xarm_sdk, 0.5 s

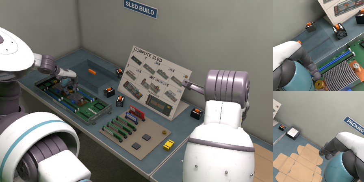R 429 -545 531, 0 0 -100, 100 0 0, 119, tips 21 -14 152, 30 130 154, 6 130 155. L 602 458 60, 0 1 -100, -100 0 0, 13, tips 21 -34 153, 24 -82 155, 9 -55 89. Base. Camera -206 -756 1133, 60 52 -60, 67 -75 2
right.set_servo_cartesian([429.1, -545.2, 531.1, -179.9, 0.1, 90.0])
right.set_gripper_position(850)
right.move_thumb(21.3, -13.6, 151.9)
right.move_index(29.9, 129.6, 153.6)
right.move_middle(5.8, 130.3, 154.5)
left.set_servo_cartesian([601.9, 457.7, 59.7, 179.8, 0.3, -89.8])
left.set_gripper_position(95)
left.move_thumb(21.4, -34.5, 152.7)
left.move_index(23.5, -81.7, 154.9)
left.move_middle(9.0, -54.7, 88.5)
base.move(0.0, 0.0, 0.0)

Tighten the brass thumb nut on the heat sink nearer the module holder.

right.move_thumb(21.2, -13.5, 151.9)
right.move_index(30.0, 129.5, 153.6)
left.set_servo_cartesian([602.0, 457.6, 59.8, 179.8, 0.3, -89.8])
left.set_gripper_position(0)
left.move_thumb(20.3, -50.2, 149.7)
left.move_index(25.1, -66.6, 152.4)
left.move_middle(9.0, -55.2, 90.3)
base.move(0.0, -0.1, 0.0)
